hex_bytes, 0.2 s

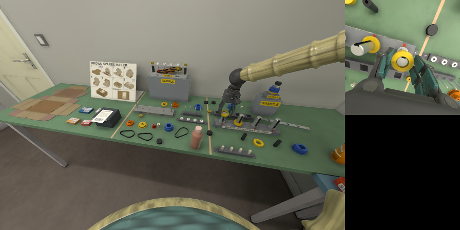R 341 468 581, 0 100 0, -98 0 21, 51. Base. Camera 1455, 0 65 76, 100 0 0

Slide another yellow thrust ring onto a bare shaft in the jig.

800801840800800800973800800800
